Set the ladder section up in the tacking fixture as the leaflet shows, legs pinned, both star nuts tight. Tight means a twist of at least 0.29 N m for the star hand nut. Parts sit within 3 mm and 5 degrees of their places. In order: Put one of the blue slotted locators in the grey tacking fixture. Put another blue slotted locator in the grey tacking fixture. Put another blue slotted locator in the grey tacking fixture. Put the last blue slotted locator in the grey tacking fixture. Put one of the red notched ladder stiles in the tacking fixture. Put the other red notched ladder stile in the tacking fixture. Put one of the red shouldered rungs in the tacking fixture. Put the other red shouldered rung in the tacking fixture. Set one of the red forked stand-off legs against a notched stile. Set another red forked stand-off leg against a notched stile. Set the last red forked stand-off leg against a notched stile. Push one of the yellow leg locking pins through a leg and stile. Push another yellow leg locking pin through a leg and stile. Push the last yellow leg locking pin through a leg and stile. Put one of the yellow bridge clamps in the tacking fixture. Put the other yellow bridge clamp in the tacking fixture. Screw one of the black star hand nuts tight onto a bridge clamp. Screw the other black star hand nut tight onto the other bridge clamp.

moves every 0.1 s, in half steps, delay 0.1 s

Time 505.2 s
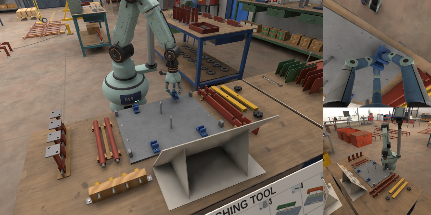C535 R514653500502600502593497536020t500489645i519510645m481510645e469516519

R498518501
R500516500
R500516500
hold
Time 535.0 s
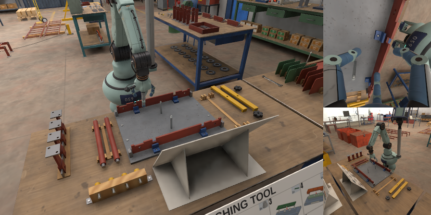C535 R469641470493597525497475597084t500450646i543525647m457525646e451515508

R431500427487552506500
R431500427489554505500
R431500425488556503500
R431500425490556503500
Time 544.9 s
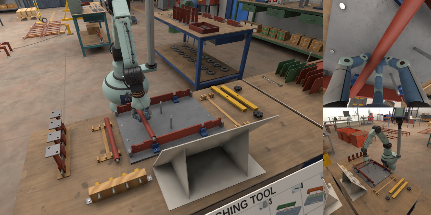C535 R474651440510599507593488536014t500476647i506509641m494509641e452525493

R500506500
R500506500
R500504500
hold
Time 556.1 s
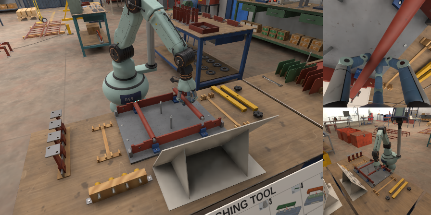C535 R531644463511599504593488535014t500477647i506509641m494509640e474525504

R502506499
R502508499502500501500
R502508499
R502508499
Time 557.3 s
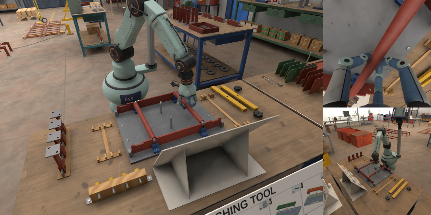C535 R532650463510599506593488536014t500477647i506509641m494509640e477529502

R500506500
R500508500
R500508500
R500508500
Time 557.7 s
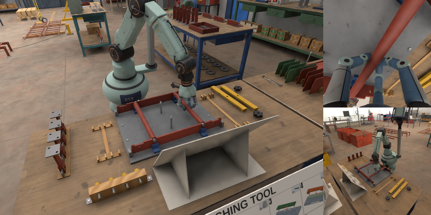C535 R532652463510599506593488536014t500477647i506509641m494509640e478530501

R500504500
hold
hold
R500498500
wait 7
R500500500t500520491i490490492m510490492
Rt500506498i498497498m502497498
Rt500499500i502501500m498501500
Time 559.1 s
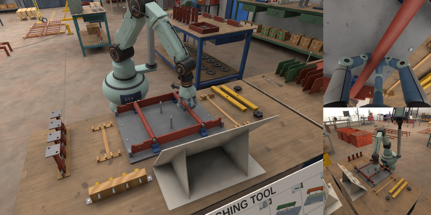C535 R532653463510599506593488536014t500476647i506509641m494509640e478530500

Rt500497500i504501500m496501500
Rt500495500i508503501m492503501
Rt500482499i525510504m475510504
Rt500482499i530512505m470512505
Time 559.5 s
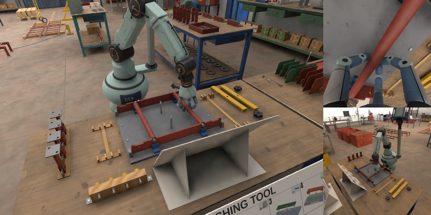C535 R532653463510599506593488536031t500469647i514513642m485513642e478530500

Rt500489499i522508504m478508504
Rt500498500i510503502m490503502
hold
hold
Rt500501500
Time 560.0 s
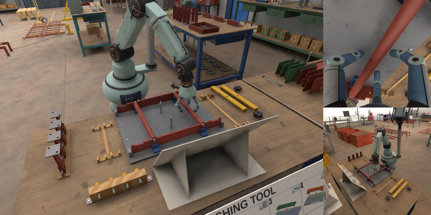C535 R532653463510599506593488536067t500458647i536521646m464521646e478530500

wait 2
R500480500t500493500i507504500m494504500
R498458501t500490500i509505500m492505500
R493442498
R485430491
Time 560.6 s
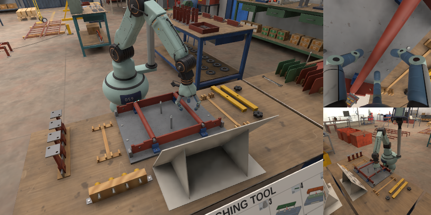C535 R532649463510599506593488536076t500454647i540523646m460523646e476528502

R473430482
R458438474501500502500
R440450462
R428462455
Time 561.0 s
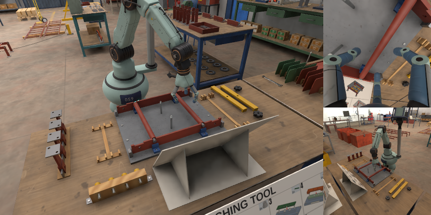C535 R526634460510599506593488536085t500449647i544525646m457525646e468522506

R418474449499500502500
R411484447499500504500
R408494444499500504500
R408498442
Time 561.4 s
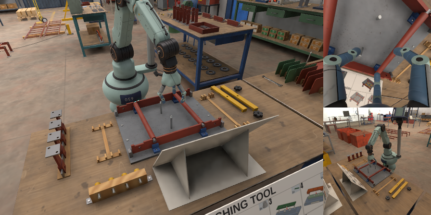C535 R508628449509599506593489536086t500449647i544525646m456525646e460519506

R408500444499500504500
R407502444
R408502444497500503500
R407500444497500503500
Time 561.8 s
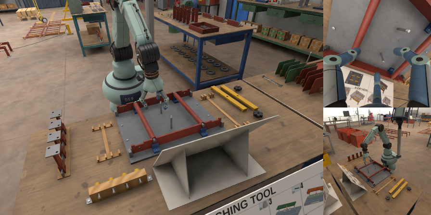C535 R488627437508600506593491536086t500449647i544525646m456525646e454520502

R407500444497500505500
R408502444
R408502444499500504500
R408502444
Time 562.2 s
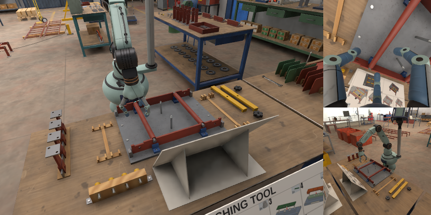C535 R467627424506600504593493536086t500449647i544525646m456525646e448522496

R408500442497500503500
R408500444497500503500
R407500444497500505500
R408500444
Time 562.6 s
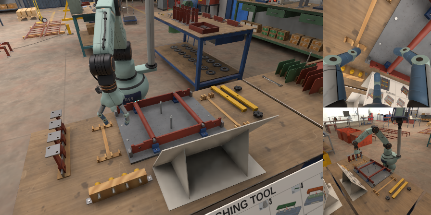C535 R443628410504600503593495537086t500449647i544525646m456525646e439528486

R408500444
R408502444499500502500
R406502442497500505500
R408502444
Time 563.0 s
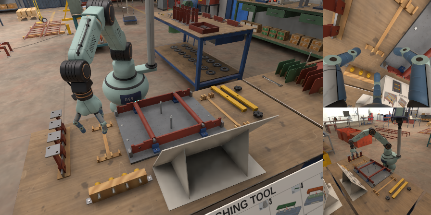C535 R425628399503600503593497537086t500449647i544525646m456525646e433535479

R408500444
R408500444
R415502446497502503500
R428502453
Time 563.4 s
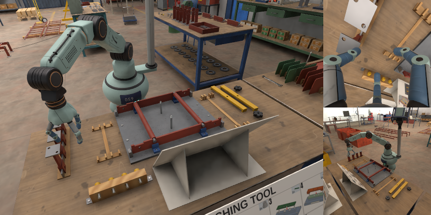C535 R405628387501600502593498537086t500449647i544525646m456525646e422549469

R450500468
R472502481
R487508489
R494514493
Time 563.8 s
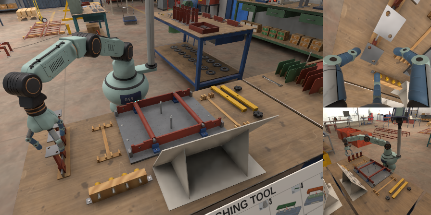C535 R393628379500600501593499536086t500449647i544525646m456525646e415563463

R499510496
hold
hold
hold
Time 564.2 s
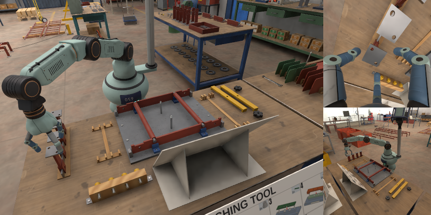C535 R392630378500600500593500536086t500449647i544525646m456525646e415565462

hold
R503522495t500506500i495497500m505497500
R504544491499498498500t500512500i489494500m511494500
R504558493t500512500
R501560498498500501500t500512500i490494500m510494500
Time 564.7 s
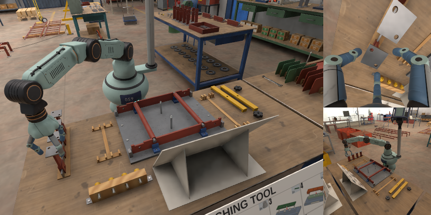C535 R393635377501600501593499537077t500454647i540523646m460523646e415568461

R500556500t500512500i490494500m510494500
R500546500t500512500i490494500m510494500
R500528500t500512500i490494500m510494500
R498508499t500512500i490494500m510494500
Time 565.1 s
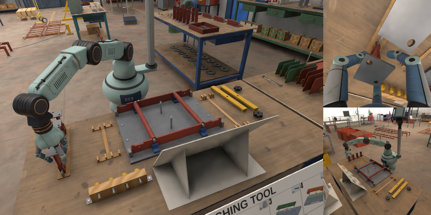C535 R393647377501600500593500537048t500469647i528516646m472516646e415570460

R496500501t500512500i490494500m510494500
R496500501t500512500i490494500m510494500
R494498502t500505500i489494500m510494500
R494500502t500502498i497499498m502499498
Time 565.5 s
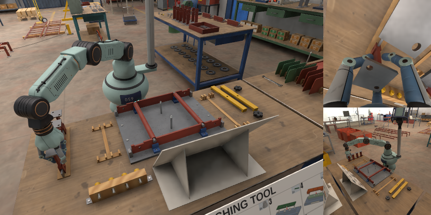C535 R392648377500600500593500537021t500483647i517510647m483510647e415571460

Rt500507494i491495493m509495493
Rt500516490i483490486m517490486
Rt500520488i479487483m521487483
Ri485489488m515489488
